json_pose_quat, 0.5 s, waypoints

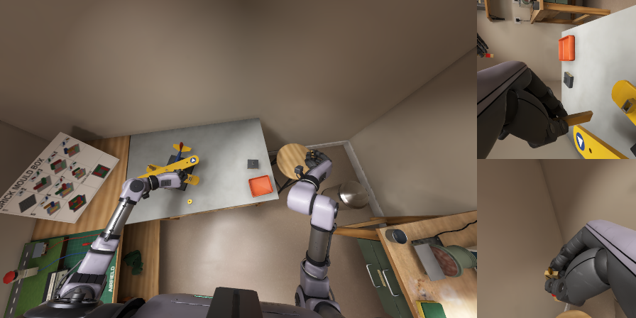R 483 -262 411, 83 7 -56, 22 -95 20, 0, tips 15 38 124, 21 53 125, 5 53 125, -11 45 120, -28 49 110. L 415 306 206, 72 -14 -68, 20 98 1, 0, tips 15 -36 124, 21 -52 126, 5 -51 125, -12 -43 55, -28 -40 51. Base. Camera 216 5 984, 36 3 -93, 8 -100 0
{"right": {"position": [0.483, -0.262, 0.411], "rotation": [0.037, 0.869, 0.147, 0.470], "gripper": 0.000, "thumb": [0.015, 0.038, 0.124], "index": [0.021, 0.053, 0.125], "middle": [0.005, 0.053, 0.125], "ring": [-0.011, 0.045, 0.120], "little": [-0.028, 0.049, 0.110]}, "left": {"position": [0.415, 0.306, 0.206], "rotation": [0.401, 0.096, 0.910, -0.036], "gripper": 0.000, "thumb": [0.015, -0.036, 0.124], "index": [0.021, -0.052, 0.126], "middle": [0.005, -0.051, 0.125], "ring": [-0.012, -0.043, 0.055], "little": [-0.028, -0.040, 0.051]}, "base": [0.000, 0.000, 0.000]}

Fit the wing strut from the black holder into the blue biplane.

{"right": {"thumb": [0.018, 0.057, 0.116], "index": [0.020, 0.036, 0.117], "middle": [0.005, 0.045, 0.121], "ring": [-0.011, 0.044, 0.120]}, "left": {"position": [0.415, 0.304, 0.144], "rotation": [0.392, 0.123, 0.911, -0.036], "thumb": [0.018, -0.059, 0.114], "index": [0.020, -0.037, 0.119], "middle": [0.005, -0.041, 0.119], "ring": [-0.012, -0.042, 0.056], "little": [-0.027, -0.040, 0.051]}}
